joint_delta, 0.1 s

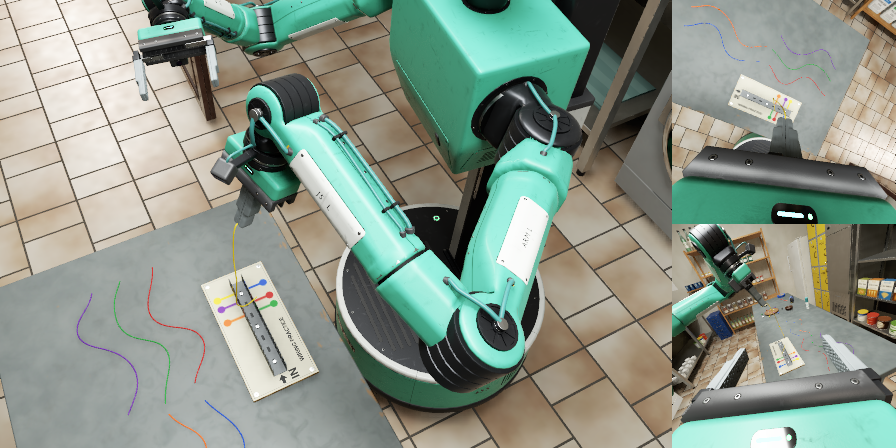R joints 46 32 -21 111 -77 66 -24, 569 -88 1092, 13 97 -18, 98 -15 -9, 110. L joints 100 49 -71 117 89 -104 -92, 541 218 1089, 34 1 -94, 36 -93 12, 0. Torso joints 540. Camera 636 832 1892, -22 -56 -80, -94 35 1

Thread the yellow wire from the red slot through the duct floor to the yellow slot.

hold
